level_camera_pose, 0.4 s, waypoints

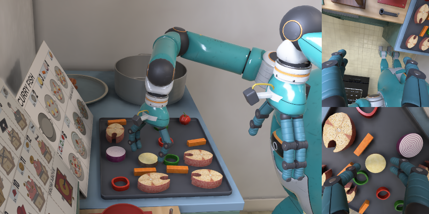R 17 607 922, -6 100 -6, -81 -1 58, 68, tips 0 -43 146, 12 42 147, -12 42 147. L 244 388 625, 0 100 0, -26 0 96, 126, tips 0 75 145, 12 -74 147, -12 -74 147. Base. Camera 651, 4 45 89, 100 -8 0
R504652480494600494419499558068t500500500i500500500m500500500 L561597406500600500474500596126t500500500i500500500m500500500 B500500500

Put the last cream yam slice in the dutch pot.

R504657480494600494419499558069i500501500m500501500
